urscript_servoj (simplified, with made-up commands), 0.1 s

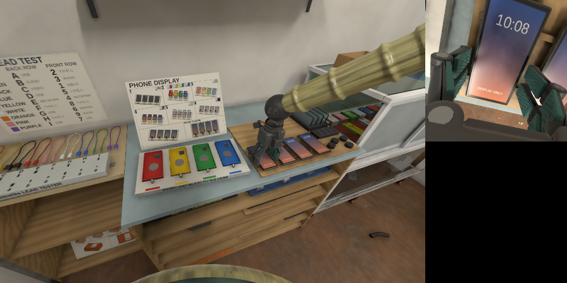R joints 143 31 25 120 -57 -48 31, 632 -212 884, 0 0 -100, 33 -94 0, 76. Torso joints 533. Base. Camera 135 0 1391, 76 0 -65, 1 -100 0
servoj([2.4891, 0.5415, 0.4361, 2.0963, -1.0013, -0.8419, 0.5388])
rq_move(81)
set_torso([0.533])
set_base([0.000, 0.000, 0.0000])

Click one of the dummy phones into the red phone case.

servoj([2.4888, 0.5425, 0.4355, 2.0961, -1.0014, -0.8415, 0.5377])
rq_move(113)
set_base([0.000, 0.000, 0.0002])
